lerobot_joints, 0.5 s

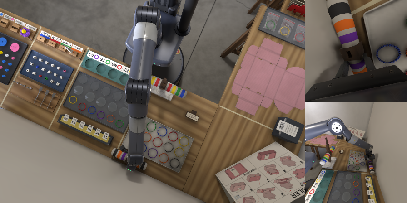R joints -20 77 38 -9 46 -65, 740 222 46, 35 1 -94, -94 -1 -35, 43. Torso joints 541. Base. Camera 441 212 1108, -6 -4 -100, -43 91 -1
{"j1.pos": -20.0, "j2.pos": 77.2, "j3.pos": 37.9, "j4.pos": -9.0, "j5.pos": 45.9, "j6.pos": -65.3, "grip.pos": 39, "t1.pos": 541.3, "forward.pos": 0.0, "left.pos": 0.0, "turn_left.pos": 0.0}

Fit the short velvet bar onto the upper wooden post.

{"j1.pos": -23.0, "j2.pos": 58.6, "j3.pos": 57.7, "j4.pos": -10.4, "j5.pos": 46.1, "j6.pos": -61.6, "grip.pos": 31, "t1.pos": 541.3, "forward.pos": 0.1, "left.pos": -0.1, "turn_left.pos": 0.0}
